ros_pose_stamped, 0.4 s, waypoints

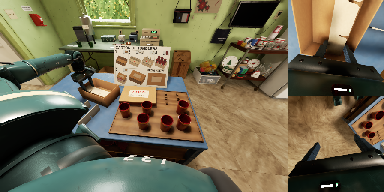R 360 -209 357, 0 0 -100, 0 100 0, 110. L 312 656 70, 0 0 -100, -98 -19 0, 51. Base. Head 35 42. Camera 98 48 470, 61 42 -67, 57 -82 0
right_pose: {position: {x: 0.3601, y: -0.2093, z: 0.3568}, orientation: {x: 0.000, y: -1.000, z: 0.000, w: 0.000}}
right_gripper: {position: 0.1100}
left_pose: {position: {x: 0.3124, y: 0.6565, z: 0.0704}, orientation: {x: -0.773, y: 0.635, z: -0.001, w: 0.001}}
left_gripper: {position: 0.0514}
base: {forward: 0.0000, left: 0.0000, turn_left: 0.000}
head: {pan: 0.608, tilt: 0.740}

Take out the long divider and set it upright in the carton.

right_pose: {position: {x: 0.3601, y: -0.2092, z: 0.3570}, orientation: {x: 0.000, y: -1.000, z: 0.000, w: 0.000}}
left_pose: {position: {x: 0.3118, y: 0.6567, z: 0.1350}, orientation: {x: -0.773, y: 0.635, z: -0.001, w: 0.000}}
left_gripper: {position: 0.0483}
base: {forward: -0.0001, left: 0.0000, turn_left: 0.000}
